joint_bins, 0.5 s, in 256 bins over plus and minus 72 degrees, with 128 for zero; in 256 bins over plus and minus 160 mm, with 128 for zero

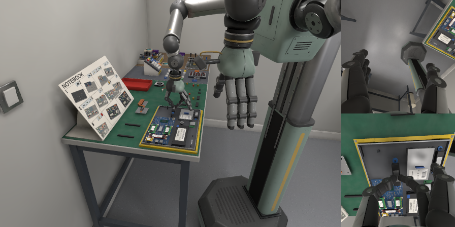R joints 81 36 -111 110 -67 -16 0, 429 -165 73, 0 0 -100, -95 32 0, 1, tips 0 -11 144, 23 78 145, 0 7 146, -23 85 142. L joints 150 65 -138 128 -84 22 -126, 397 361 359, 0 0 -100, 1 -100 0, 126, tips 0 76 145, 23 -74 147, 0 -74 147, -23 -74 147. Torso joints 889. Base. Camera 615 798 620, -14 -84 -52, -99 17 0

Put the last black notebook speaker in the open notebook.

124 95 132 118 121 128 154 0 128 128 128 128 128 128 128 128 128 128 128 128 128 128 128 128 128 128 128 255 128 128 128 128 128 128 128 128 128 128 128 128 128 128 128 128
